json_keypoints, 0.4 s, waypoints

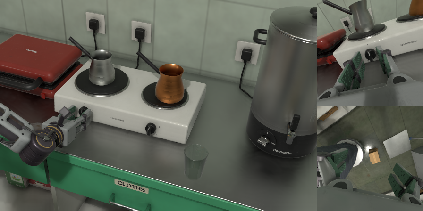R 353 -336 270, 0 0 -100, 0 -100 0, 112. L 406 615 48, 68 70 -24, 72 -69 0, 42. Camera 179 -358 814, 38 71 -59, 90 -44 4
{"right": {"points": [352.8, -335.6, 390.0, 352.7, -269.7, 270.0, 352.6, -401.6, 270.1]}, "left": {"points": [325.0, 531.2, 77.0, 428.4, 593.4, 48.6, 383.7, 636.6, 48.4]}}

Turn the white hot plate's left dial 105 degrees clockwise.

{"right": {"points": [352.7, -335.5, 390.0, 352.7, -269.6, 270.0, 352.6, -401.5, 270.0]}, "left": {"points": [328.0, 532.0, 78.1, 416.5, 608.3, 49.0, 401.6, 622.7, 48.8]}}
